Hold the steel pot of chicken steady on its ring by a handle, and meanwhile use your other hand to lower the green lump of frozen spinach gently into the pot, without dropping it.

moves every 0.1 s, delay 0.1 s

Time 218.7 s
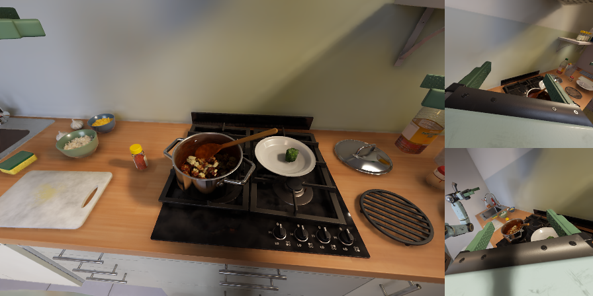C540 R572526312426507567567511573110e619581229 L423510337564508577576507436110e380577275

hold
R499503502498501499500 L502503501498500501500
R497507506496504499500 L504508502495499502500
R495515511493507498500 L509517504492498503500
R493523516489510496500 L513526505488497504500
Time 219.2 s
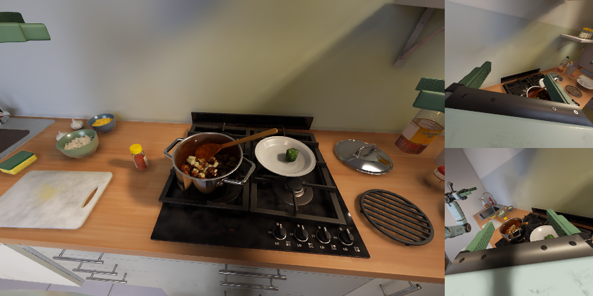C540 R572528314429510569570513570110e619580229 L424513338563512577577505436110e379577275

R491528520487512495500 L517532507486497505500
R489532523487513496493 L519535508485497506488
R488534524487513496500 L520537508485497506500
R488533524486513495484 L520537507485497505476
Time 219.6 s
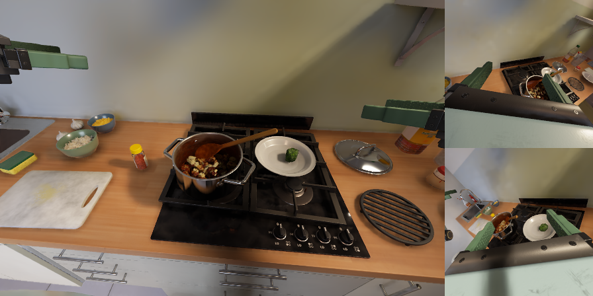C540 R567543325445530578583521551103e620578232 L433529341557536574580498440098e376573273

R488533523486513495500 L520537507485497505500
R488534522486513495491 L520537507486497506481
R489534522486513495500 L520537507486497506500
R489533522486513495491 L520537507485497505481
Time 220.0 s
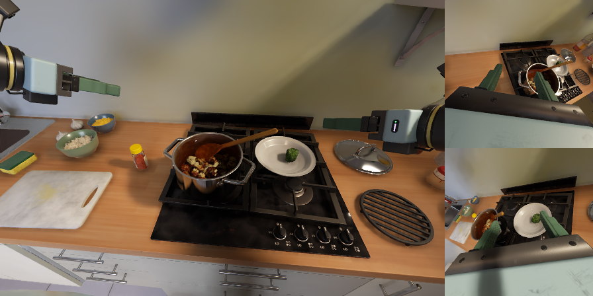C540 R562557335463550578593523530085e614577243 L441545344549556567583492445065e373566273

R488534522486513495500 L520537507485497505500
R488535522486513495491e474503529 L521538507486497506482
R490533520488512496500 L519535507487498505500
R492530517490510496500 L516531506489498504500
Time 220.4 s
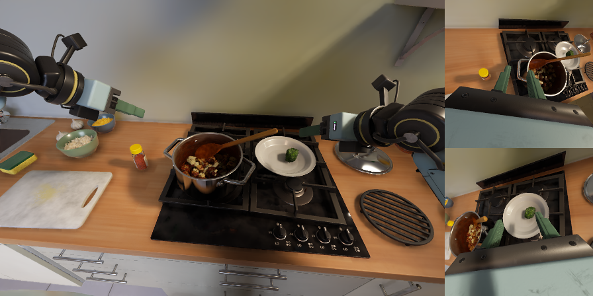C540 R557570343479565573597521509067e607578253 L449560347542571556586488450032e370554277

R493527514490509496494 L513528505490498504489e503416510
R494527513489510496500 L513527505489498504500
R495528513488512496500 L515529505488498503500
R497524511488512496500e482491520 L512524505491498503500
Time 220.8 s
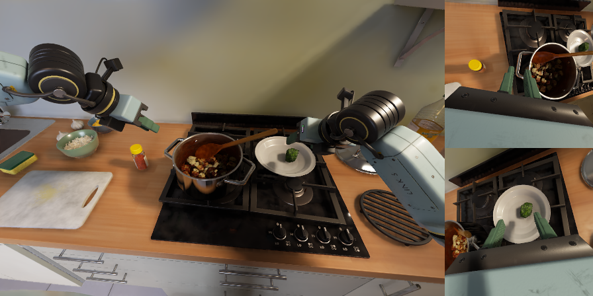C540 R555584350496579562598515489061e595577264 L455574349534583543589486457021e375514285

R499516505488511496500e489485518 L508516503495499502500
R501509501491508497500e495484513 L504508502498500500500
R501505500494505498500e498488508 L502504501
R501502500497503499500e500493504
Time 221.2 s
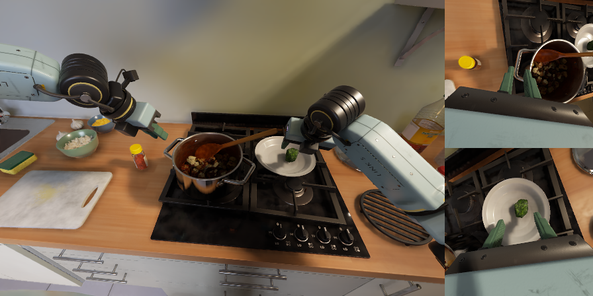C540 R555589352506586551597508475061e593572269 L457579350533586539590485459021e380509290

R500501500
hold
L500500500
hold
R501502502 L501504502
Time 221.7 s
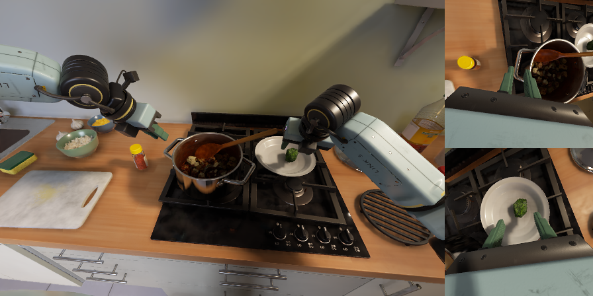C540 R555590352507587549596507473061e592571270 L457579350533586539590485458021e380509290

R502507505500500500496 L502509503
R503512509 L503514505
R504515512 L504518506
R504516512500501500497 L505519507
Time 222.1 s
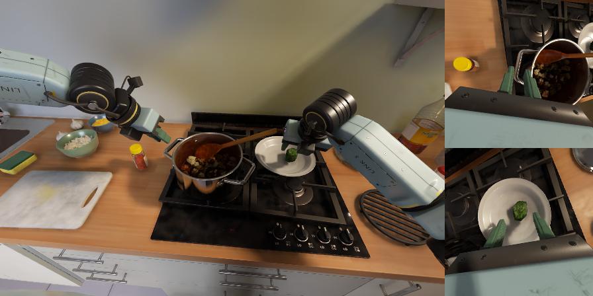C540 R556594355507587549596507473057e591571270 L459585352533586539590485459021e383509293

R503517511 L506518507
R501515509 L506515507
R501513507501500500496 L505513506500500500496
R501509505 L503509504
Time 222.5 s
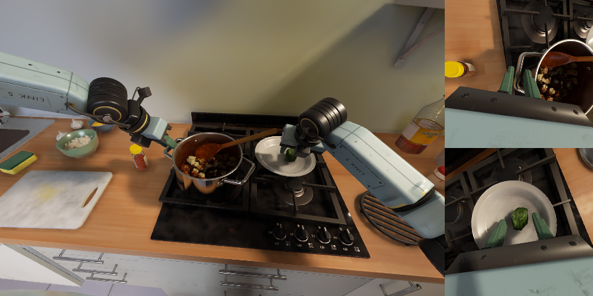C540 R557600359508587549596507472050e590572270 L461591355532586539590485459021e386509298

R500506503500500500496 L502506503500500500496
R500502502 L501503502500500500496
R500501501500500500496 L501501500500500500496
L500500500
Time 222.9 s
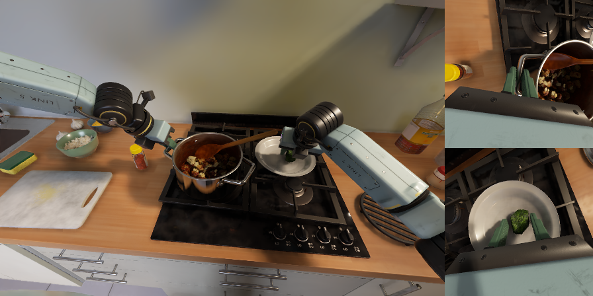C540 R557602361508587549596507472042e589573271 L462593356532586539590485459012e389509300

R500500500500500500496 L500500500500500500497
hold
R500499500500500500496
R500496500
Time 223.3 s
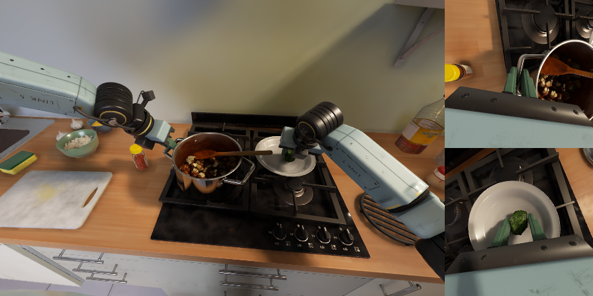C540 R557602361508587549596507472036e589573271 L462593356532586539590485458012e389509300

R500490500500500500496
R500480500
R500470500500500500496
R499462500
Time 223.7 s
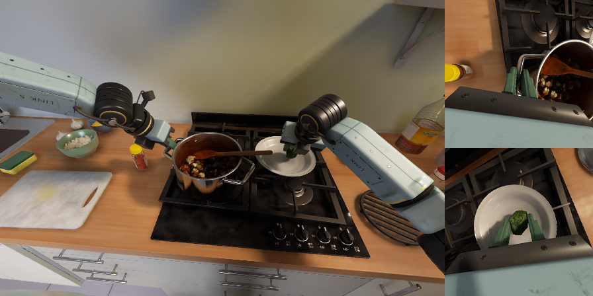C540 R557596361508587549596507472035e589571271 L462593356532586539590485458011e389509300

R499458499
R493455497500499500500
R485455493e499472511
R475457488499499501500e498469511
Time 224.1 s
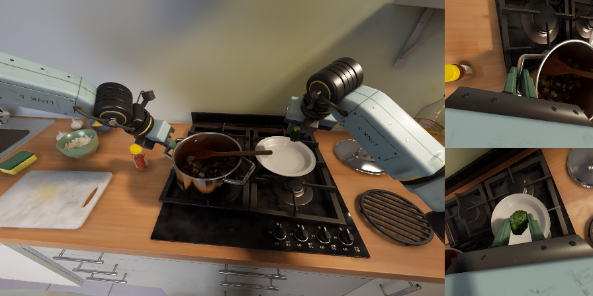C540 R555578359507586550596508473035e589562275 L462593356532586539590485458011e389509300

R468459485499499501500e495467511
R462463482499498501500e492466511
R460468480e490467510
R458476479e489469508
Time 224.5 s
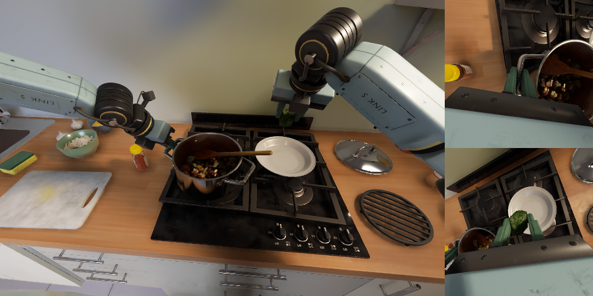C540 R540561352505587549596508475035e587549280 L462594356532586539590485458011e389509300

R457482479499498501500e488468507
R457489479e485471506
R458496479499498501500e482480506
R457499479e481483505
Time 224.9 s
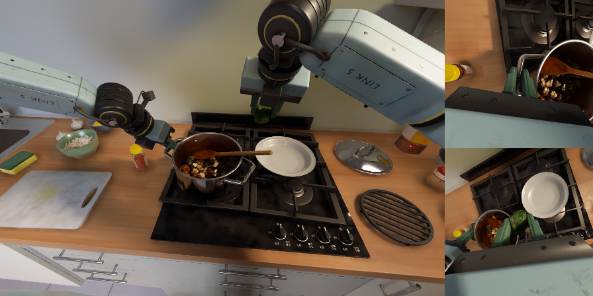C540 R522554343503587548597509477035e582535284 L462594356532586539590485458011e389509300

R458500479500499501500e478485505
R458500480500498501500e475490505
R458500480499498501500e473486504
R461505481e474488503
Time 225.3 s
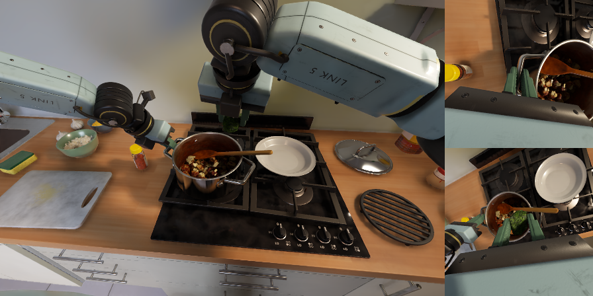C540 R503554335501588548597510479035e572529286 L462593356532586539590485458011e389509300

R465510482500499501500e478496502
R472517486499498501500
R478522489
R486525493
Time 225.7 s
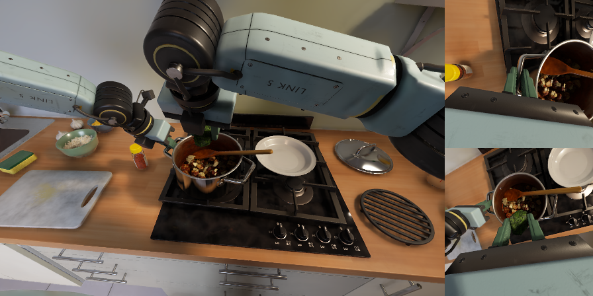C540 R489559328500588547598511481035e562526287 L462593356532586539590485458011e389509300

R493527497
R498525499
R500521500
R501515500
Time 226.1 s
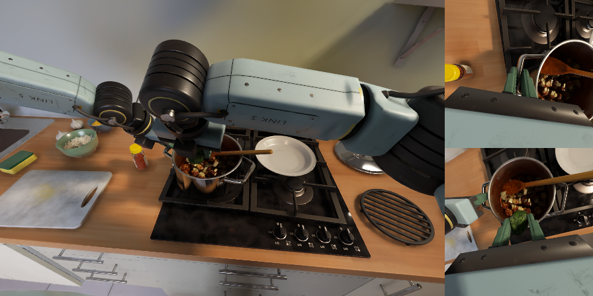C540 R487570326499588547598511481035e559532288 L462593356532586539590485458011e389509300

R500508500
R500504500
hold
R500500500
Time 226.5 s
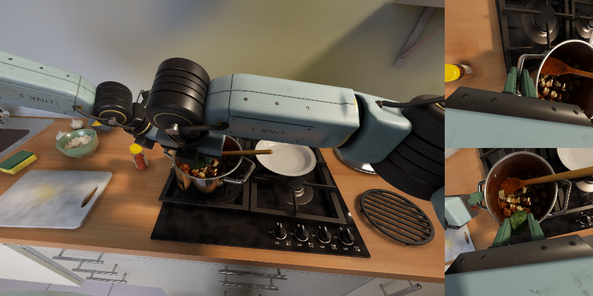C540 R487574327499588547598511481035e560534288 L462593356532586539590485458011e389509300

hold
hold
R500503504500498500500
R501507510500496501500
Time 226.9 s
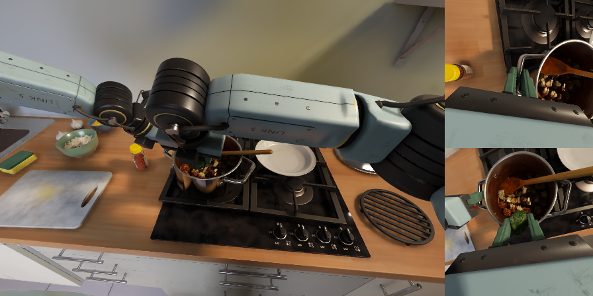C540 R487574327499588547598511481035e560534288 L462593356532586539590485458011e389509300

R502514518499496501500
R502519525499495501500
R501522527499494500500
R502523525499494500500
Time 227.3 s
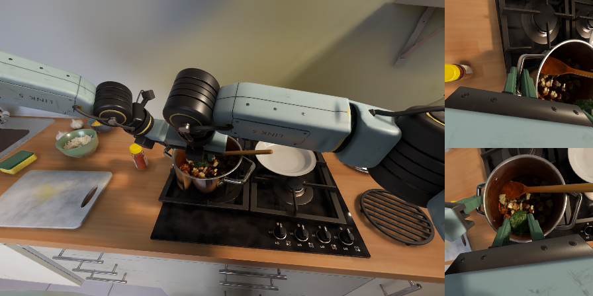C540 R487580335495589545599511488035e561537288 L462593356532586539590485458011e389509300

R501523519500495501500
R501522513500496501500
R500519507
R500517502500499500500
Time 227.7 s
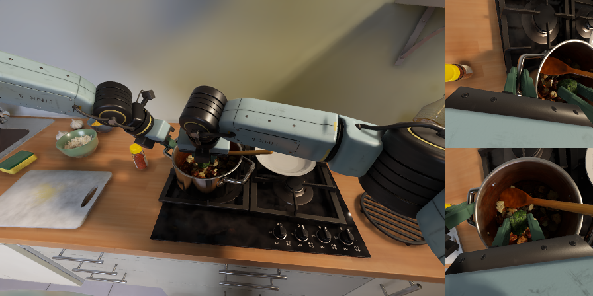C540 R488590343492589544599512495035e560543287 L462593356532586539590485458011e389509300

R500515499
R500512499
R500508500
R500508500
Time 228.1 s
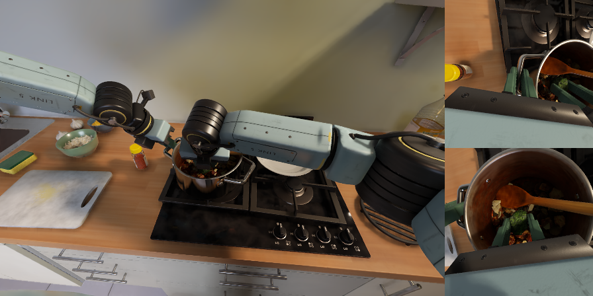C540 R488595343491589545599512495035e560546287 L462593356532586539590485458011e388509300

hold
hold
R500504500
R500502500498500499513
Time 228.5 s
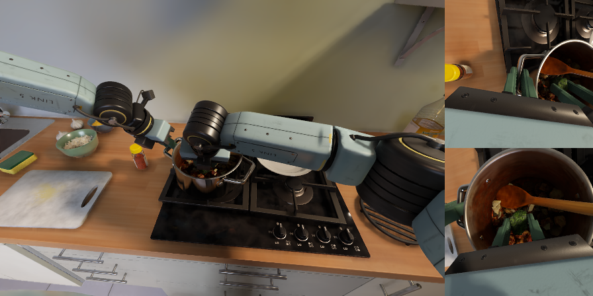C540 R488595343491589545599513495035e560546287 L462593356532586539590485458011e389509300

R500501500
hold
hold
hold
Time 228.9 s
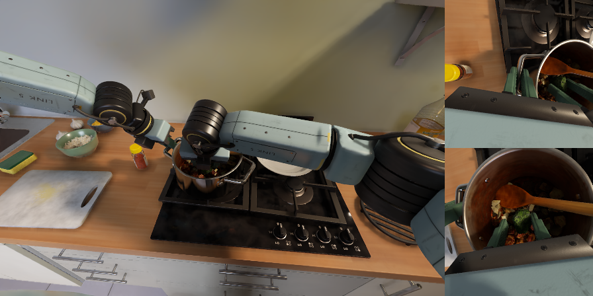C540 R488596343492589544599512495048e560546287 L462593356532586539590485458011e389509300

R500496499
R501492498
R501486496
R501481495 L500500500499500500510
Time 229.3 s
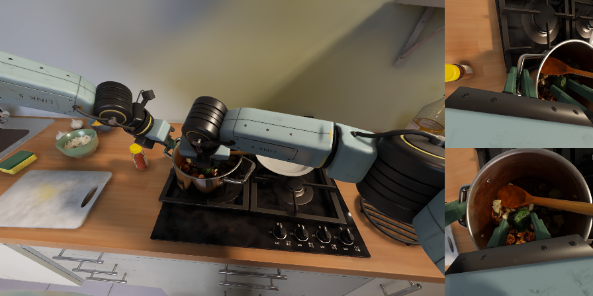C540 R488593342492590544599512495048e560545287 L462593356532586539590485458011e389509300

R502476494
R502473493 L500500500500500500500
R503471491
R504469489 L499499499
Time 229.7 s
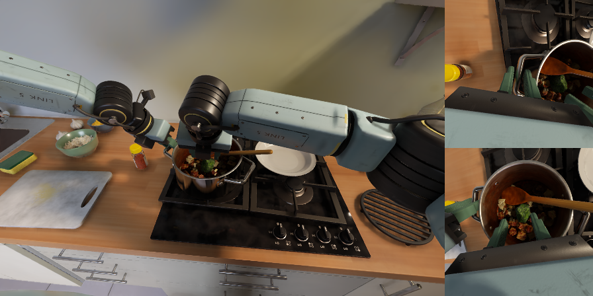C540 R489581339492589544599512495048e562539287 L462593356533586539590485458021e389509300

R505470487 L497493496
R506472486500500500520 L494485493
R508474485 L491477490
R508475484 L489471487
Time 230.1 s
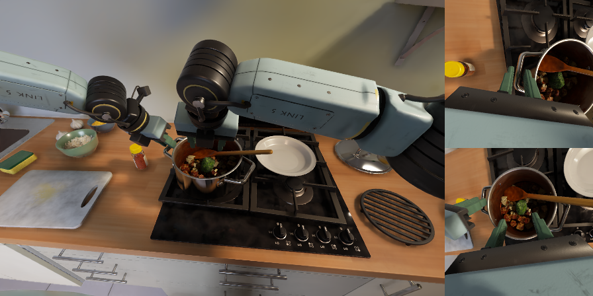C540 R491569333491589544599512495068e566532287 L459587353533586539590485458021e384508295

R508476484 L487467485
R508478484 L486466484500499500525
R507480487 L488470486
R506484490 L491476489
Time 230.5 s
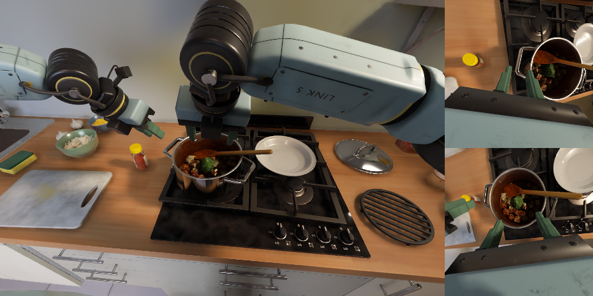C540 R495559326491589544599512495068e570527286 L454573347533586540590485459044e375513284

R504489494 L494485493
R502494497 L496491496
L498496498
hold
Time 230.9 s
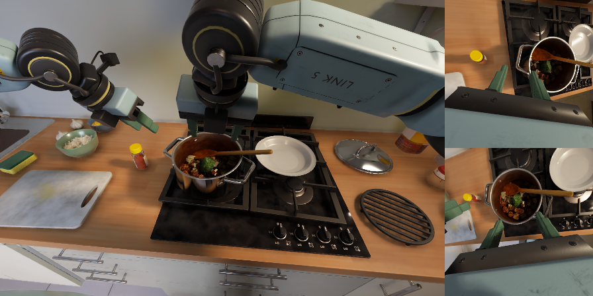C540 R496556324491589544599512495068e571526286 L452568345533586539590485459046e373516281

hold
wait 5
R500500499
hold
hold
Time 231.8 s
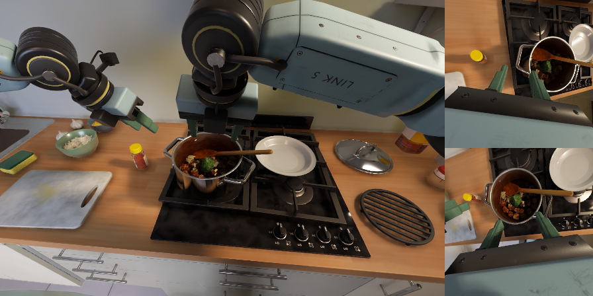C540 R496556324491589544599512495068e571525286 L452568345533586539590485459046e373516281

hold
hold
hold
hold
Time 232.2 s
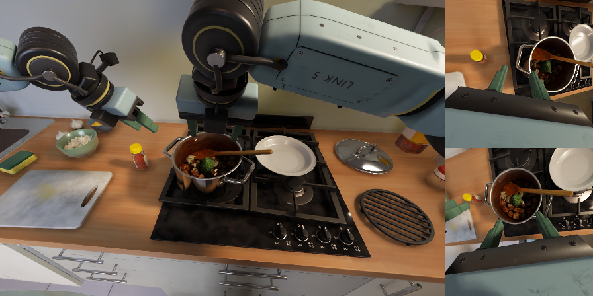C540 R496556324491589544599512495068e571525286 L452568345533586539590485459046e373516281

hold
hold
hold
hold
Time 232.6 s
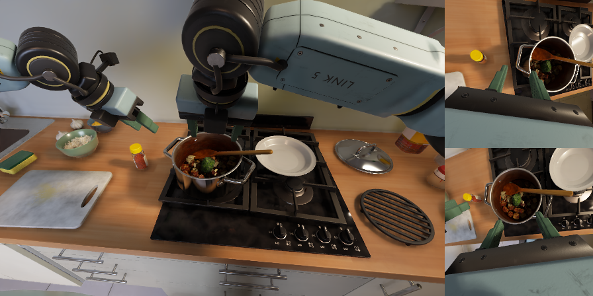C540 R496556324491589544599512495068e571525286 L452568345533586539590485459046e373516281

done
